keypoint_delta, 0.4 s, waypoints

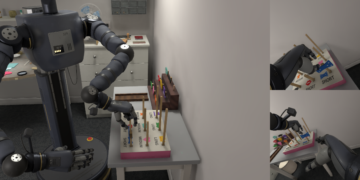R -231 593 642, 30 46 84, 95 -8 -29, 96, tips 15 -12 123, 21 106 124, 4 106 125, -13 107 122, -28 104 102. L -25 566 762, 33 94 1, -94 33 -4, 11, tips 15 -28 124, 15 -65 125, 6 -43 74, -10 -40 65, -22 -40 59. Base. Camera 719, 0 46 89, 100 1 0

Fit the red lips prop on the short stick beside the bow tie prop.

R500500500 L540420631497501501505497501t500500500i500500500m500500501r500500500l500500500 B500500500
